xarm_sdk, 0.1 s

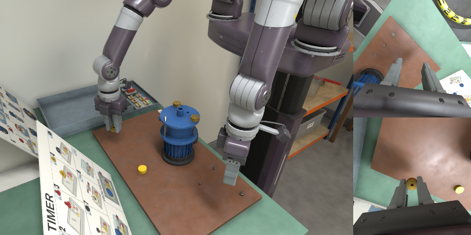R 551 -159 95, 1 -1 -100, -61 79 -1, 24. L 414 270 179, 0 0 -100, 81 58 0, 46. Base. Camera 784 547 639, -48 -67 -57, -83 56 3
right.set_servo_cartesian([551.0, -159.0, 95.4, -179.6, 0.1, -142.2])
right.set_gripper_position(219)
left.set_servo_cartesian([414.3, 269.8, 178.7, 179.7, 0.1, 125.5])
left.set_gripper_position(417)
base.move(0.0, 0.0, 0.0)

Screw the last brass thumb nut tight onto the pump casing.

right.set_servo_cartesian([531.8, -130.7, 129.5, -180.1, -0.2, -114.2])
right.set_gripper_position(3)
left.set_servo_cartesian([414.4, 269.8, 178.8, 179.7, 0.1, 125.5])
base.move(0.1, 0.1, 0.0)
